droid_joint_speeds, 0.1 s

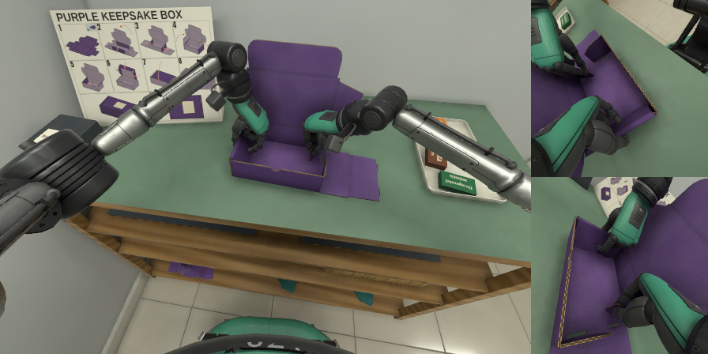R joints 55 44 -58 102 56 -57 3, 536 -95 45, 10 -2 -99, 69 72 6, 0, tips 13 41 124, 16 53 126, 6 45 62, -10 43 56, -22 42 50. L joints 68 18 -57 67 68 -93 -59, 549 89 44, 6 40 -91, 14 90 41, 11, tips 16 -32 125, 16 -71 124, 7 -45 64, -10 -43 57, -22 -41 52. Torso joints 274. Base. Head 3 47. Camera 117 4 470, 61 3 -79, 5 -100 0

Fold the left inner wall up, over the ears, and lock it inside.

[0.00, -0.01, 0.00, -0.02, 0.00, 0.00, -0.01, 1.00, 0.000, 0.000, 0.000, 0.000, 0.000, 0.000, 0.000, 0.000, 0.000, 0.000, 0.000, 0.000, 0.000, 0.000, 0.000, 0.01, -0.09, -0.06, -0.15, -0.06, 0.02, -0.02, 1.00, 0.000, -0.009, 0.002, -0.001, -0.013, 0.008, 0.000, 0.000, 0.000, 0.001, 0.011, 0.008, -0.006, 0.000, 0.016, 0.000, 0.000, 0.000, 0.00, 0.00, 0.00]
